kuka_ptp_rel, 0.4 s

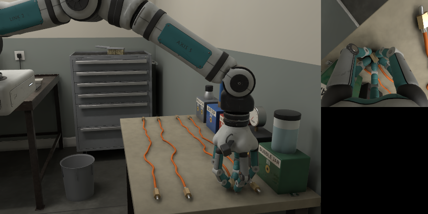R joints 23 67 55 -2 57 -111, 710 -280 16, 0 -4 -100, 0 100 -4, 26, tips 0 -25 145, 16 -5 145, 11 15 145, -11 15 145, -17 -5 145. Torso joints 685. Base. Camera 410 -898 384, 18 95 -26, 98 -19 0

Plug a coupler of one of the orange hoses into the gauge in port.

PTP_REL {A1 -4.00, A2 -2.96, A3 6.28, A4 -14.47, A5 -5.34, A6 13.25}
GRIP(22.3)
SET_middle({middle_x -0.4, middle_y -1.0, middle_z -0.5})
